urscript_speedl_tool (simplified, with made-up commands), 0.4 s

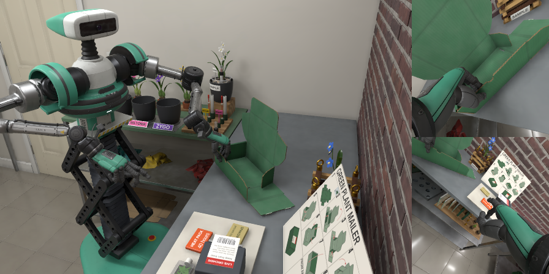R -307 649 956, 6 100 -3, 97 -7 -23, 26, tips 33 78 95, 27 143 97, 5 95 116, -9 33 67, -20 33 62. L 42 736 1243, 3 100 0, -99 3 -14, 0, tips 16 -40 123, 20 -53 126, 5 -50 125, -12 -46 121, -28 -49 109. Base. Camera 1650, -2 45 89, 100 4 0

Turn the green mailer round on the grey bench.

right: speedl(in_tool([0.068, 0.038, 0.033, 0.07, 0.00, -0.27]), a=5)
right: rq_move(157)
right: set_thumb([0.000, 0.000, 0.000])
right: set_index([0.000, 0.000, 0.000])
right: set_middle([0.000, 0.042, -0.004])
right: set_ring([0.000, 0.000, 0.000])
right: set_little([0.000, 0.000, 0.000])
left: speedl(in_tool([-0.095, -0.037, 0.001, 0.00, 0.02, 0.74]), a=5)
left: rq_move(254)
left: set_thumb([-0.002, 0.001, 0.000])
left: set_index([-0.003, 0.003, -0.004])
left: set_middle([0.002, -0.003, 0.000])
left: set_ring([0.000, 0.000, 0.000])
left: set_little([0.000, 0.000, 0.000])
set_base([0.000, 0.000, 0.000])
